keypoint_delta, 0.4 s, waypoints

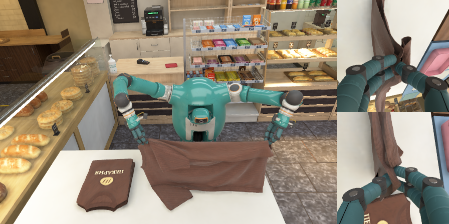R -161 726 877, 40 87 -28, -11 -26 -96, 0, tips 0 -7 146, 12 9 148, -12 7 147. L 453 731 843, -42 88 -24, 3 -25 -97, 0, tips 0 10 145, 12 -3 146, -12 -3 148. Base. Camera 1910, -3 54 84, 100 5 0

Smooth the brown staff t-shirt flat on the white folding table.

R500500500500501504499498496t500530481i500475487m500477488 L500500500t500487494i500509496m500513493 B500500500
